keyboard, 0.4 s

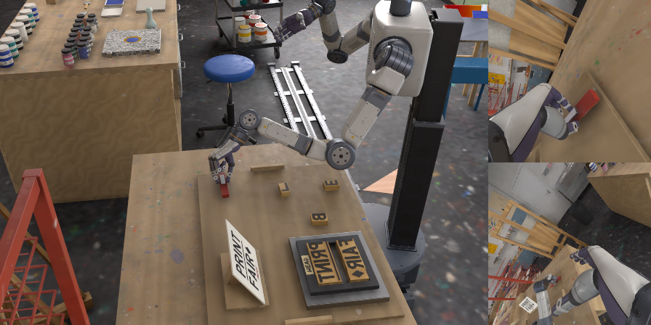R 160 733 1879, -26 14 -95, -89 35 29, 96, tips 15 -12 123, 21 106 124, 4 106 125, -13 107 122, -28 104 102. L -95 1053 1370, 5 90 -44, 99 3 17, 10, tips 15 -27 124, 15 -61 126, 7 -43 70, -10 -40 62, -21 -39 56. Base. Camera 1092, -1 58 81, 100 2 0

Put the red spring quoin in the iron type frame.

L> d40 r52 s37 x10 middle 0 0 -4 ring 0 -1 -3 little -1 -1 -3
